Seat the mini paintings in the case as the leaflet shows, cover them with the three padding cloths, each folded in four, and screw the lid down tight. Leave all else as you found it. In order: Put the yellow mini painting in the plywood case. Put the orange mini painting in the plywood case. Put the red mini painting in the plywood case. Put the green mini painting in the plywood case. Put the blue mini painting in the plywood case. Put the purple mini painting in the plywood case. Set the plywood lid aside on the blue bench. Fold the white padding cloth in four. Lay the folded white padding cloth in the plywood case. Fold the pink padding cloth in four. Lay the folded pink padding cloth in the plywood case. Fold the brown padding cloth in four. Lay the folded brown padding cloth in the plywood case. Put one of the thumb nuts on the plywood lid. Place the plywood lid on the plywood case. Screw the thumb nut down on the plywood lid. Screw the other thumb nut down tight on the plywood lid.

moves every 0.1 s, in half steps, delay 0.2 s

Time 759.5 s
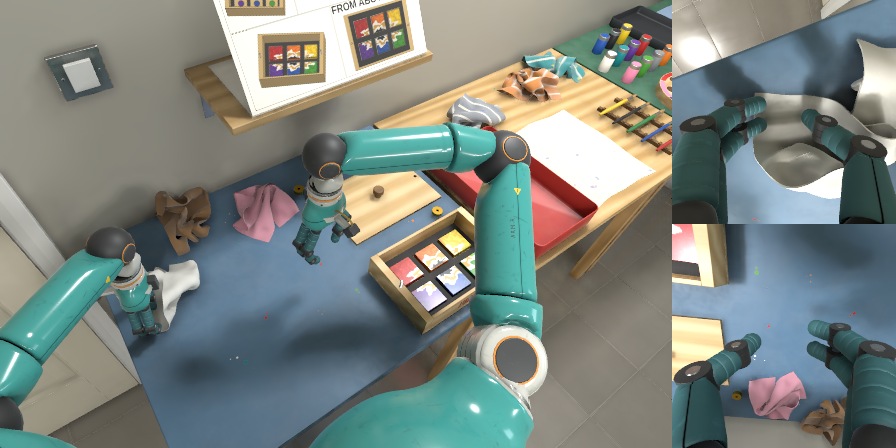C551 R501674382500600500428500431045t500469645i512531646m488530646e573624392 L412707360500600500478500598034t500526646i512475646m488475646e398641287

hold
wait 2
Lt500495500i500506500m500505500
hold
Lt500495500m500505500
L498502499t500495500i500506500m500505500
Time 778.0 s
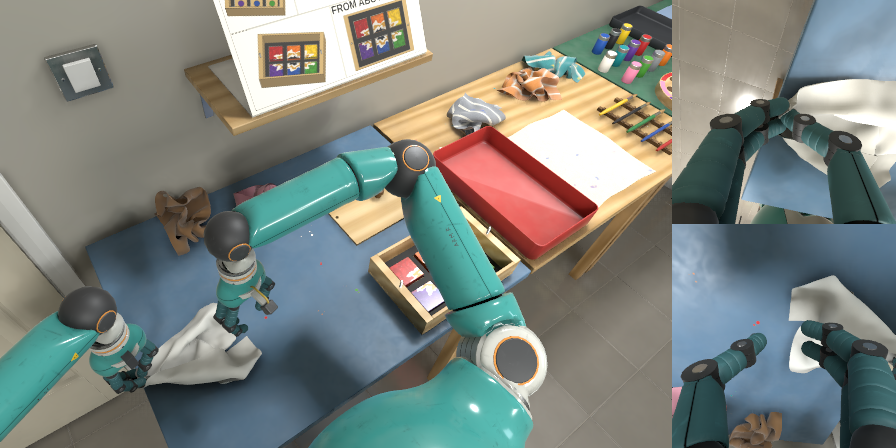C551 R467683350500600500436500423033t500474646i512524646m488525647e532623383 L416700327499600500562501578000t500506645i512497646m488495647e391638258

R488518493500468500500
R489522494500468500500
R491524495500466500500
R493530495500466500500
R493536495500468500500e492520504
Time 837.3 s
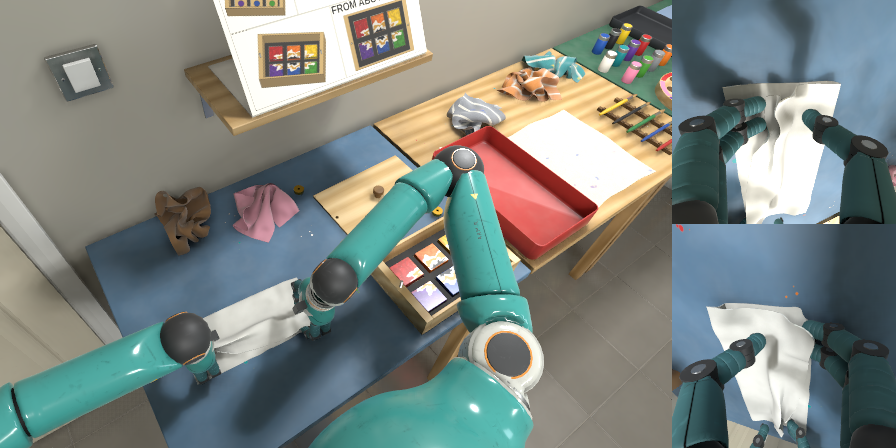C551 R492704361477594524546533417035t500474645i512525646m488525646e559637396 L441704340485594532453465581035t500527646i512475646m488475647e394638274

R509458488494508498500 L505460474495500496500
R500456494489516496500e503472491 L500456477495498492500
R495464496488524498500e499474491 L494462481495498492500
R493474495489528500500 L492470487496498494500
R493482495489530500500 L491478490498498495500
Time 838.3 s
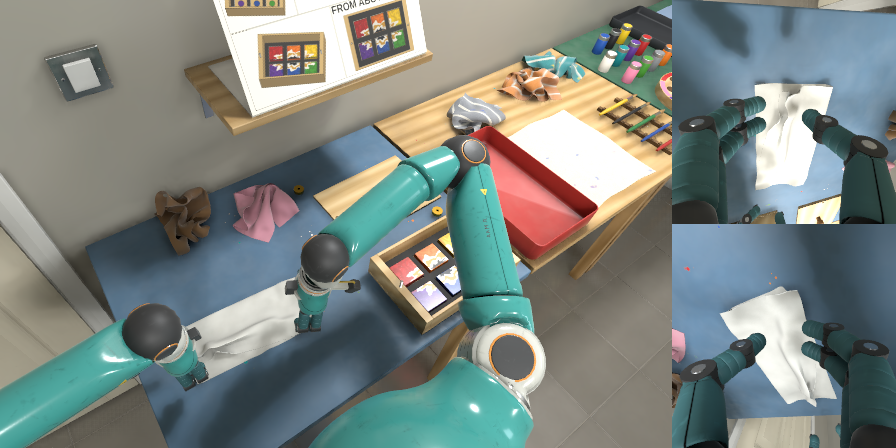C551 R491690357484597517511518402034t500474645i512525646m488525646e558629394 L439689331493596525448475581035t500526646i512475646m488475647e393632262

R485496495491530501500e485492495 L486486493497498497500
R484496496492532499500e483490494 L486484493498498495500
R482496498492532499500 L486486493
R480496497492532499500 L484486492499500496500
R477496498492532499500 L484486492498500495500
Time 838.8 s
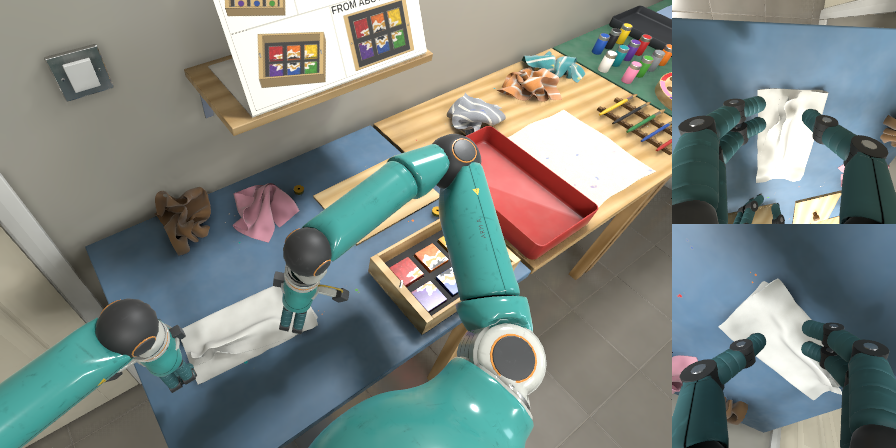C551 R487689356489599512480510402034t500474645i512525646m488525646e554627392 L436685329497597523446479582035t500526646i512475646m488475647e393632256

R475498497494530500500 L484488492498498495500
R475498499494530498500 L483488494499498496500
R473498499492532497500 L482488496499500496500
R470498500492532499500 L482490496499500497500
R470498502494532498500e474492489 L482492496499500497500
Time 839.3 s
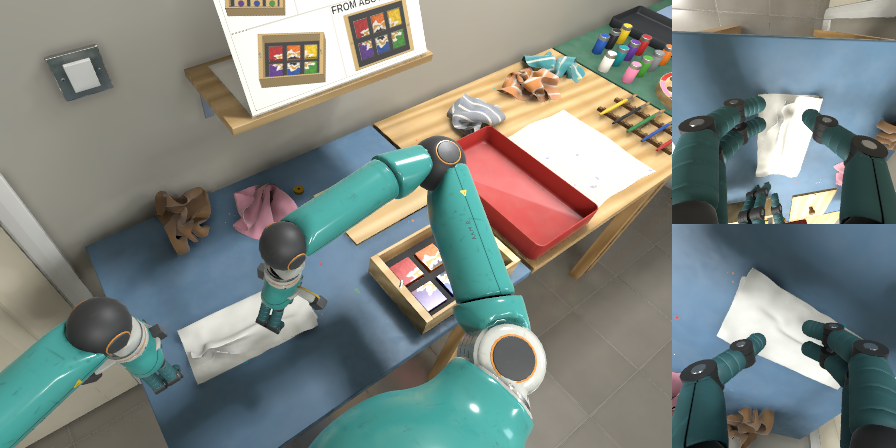C551 R481688355493599508452504412034t500474645i512525646m488525646e547627391 L431682327501597522445482581035t500526646i512475646m488475647e393632251

R468498501494532498500 L481492495499500497500
R466498500494532498500 L481492495499500496500
R466500500496530499500 L482494498499498496500
R466500500496530499500 L481496500
R470500500496526499500 L484498498501500498500
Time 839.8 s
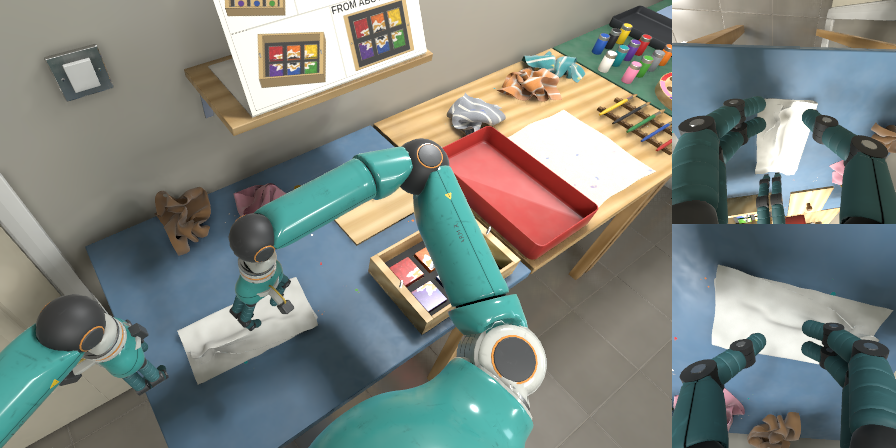C551 R472688355497600503428500431034t500474645i512525646m488525646e539626388 L426679326504598521444485581035t500526646i512475646m488475647e393633246

R474500501496522499500 L485498499
R478500501499518497500 L487500500
R483500500499514497500 L489500500499500497500
L494500500
R497500501 L498500499500500500500
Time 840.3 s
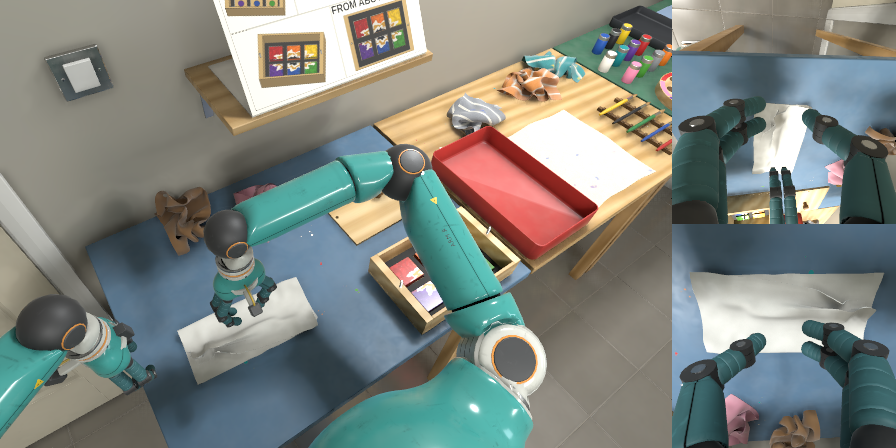C551 R465687355500600501414500448034t500474645i512525646m488525646e532627385 L422679325506598521444485581035t500526646i512475646m488475647e393633244

hold
hold
hold
R505500504 L510508508497502501500t500499500m500501500e501492515
R512502509 L520518516493502502500t500493498i500505499m500506499
R519502513 L527528525490502503500t500497500i500503500m500503500
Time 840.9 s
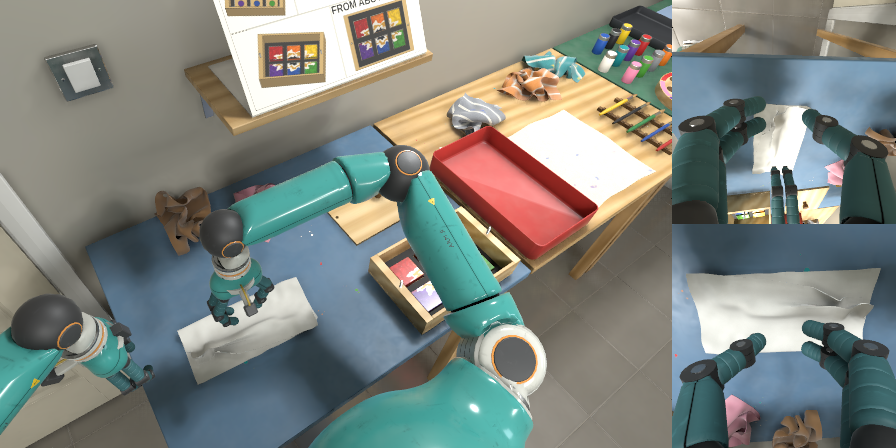C551 R464687355500600500413500450034t500474645i512525646m488525646e531627385 L421679325506598521444486581035t500526646i512475646m488475647e393633244

R521502514 L530534528489504502500t500494499i500504500m500505499
R522504514e526496510 L534538529487504502500t500487496i500510498m500510497
R524504515 L536540530486504503500t500498500i500501500m500502500
R524504517 L535542532488504504500t500504502i500499501m500498501
R524504517 L533542531489504502500
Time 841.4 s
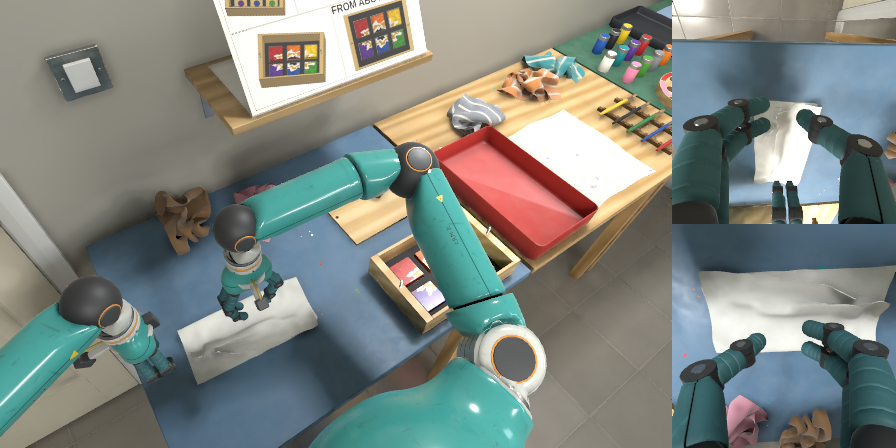C551 R469688358500600500413500450034t500474645i512525646m488525646e536627387 L429687332505599512446493584021t500518644i512480646m488481645e393633258

R522506516 L532542529489504502500t500504501
R521506514 L529538525490504503500
R519506511 L522536523492502504500e511506545
R516504510 L513534517
R512502509 L503528514
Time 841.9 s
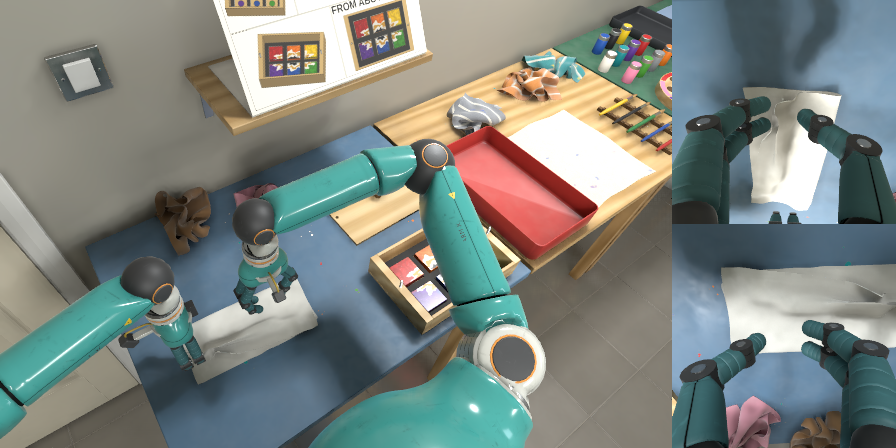C551 R475690363500600500414500450034t500474645i512525646m488525646e543628390 L438698340502600500450501586025t500522645i512479647m488479646e396636278

R507500505 L497524509500500500500
R503500503 L496514505
L499504502
hold
hold
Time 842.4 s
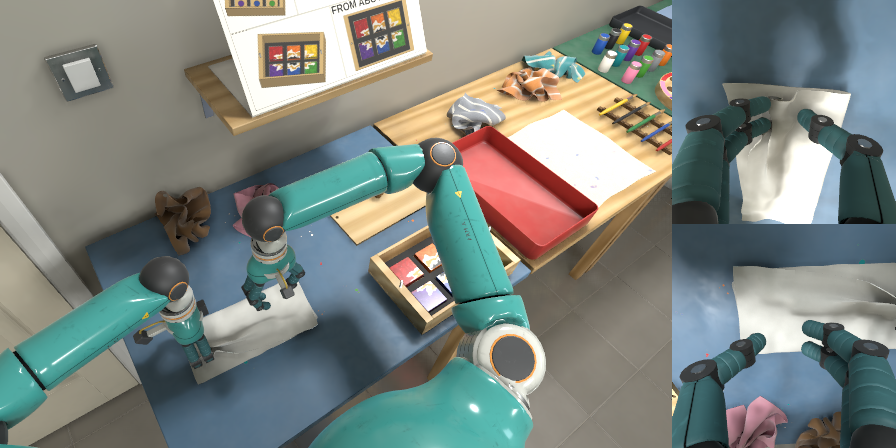C551 R478690365500600500413500450034t500474645i512525646m488525646e546628391 L439705343501600498450503586025t500522645i512479647m488479646e397639283

hold
L500502500
L500504500
L499506502
L501508503
L501508503
L500506500
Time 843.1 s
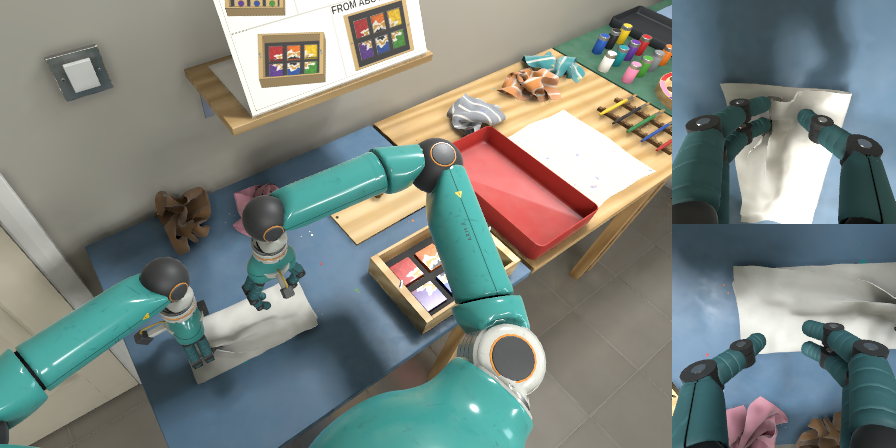C551 R478690365500600500413500450034t500474645i512525646m488525646e546628391 L439706343501600498450502586025t500522645i512479647m488479646e397639283

L500506500
L500500500
hold
Lt500501501
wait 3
Lt500503500i500498500m500498500
L501502498t500513500i500489500m500489500
L501504496t500524499i500482500m500482500
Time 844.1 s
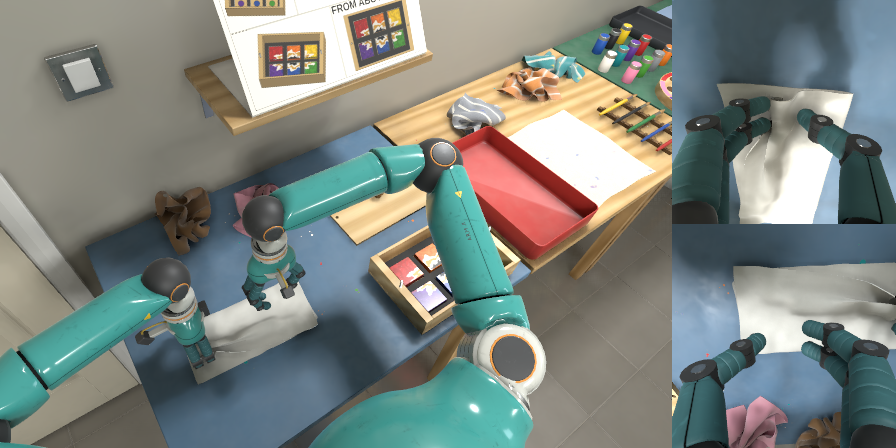C551 R478690365500600500413500450034t500474645i512525646m488525646e546628391 L439707344501600498450502586025t500522646i512479647m488479646e397640284

L502504494503500499500t500525499i500484500m500484500
L502504494t500520498
L504502495500500500500t500512499
L504502495
L504502495t500498501i500502500m500502500
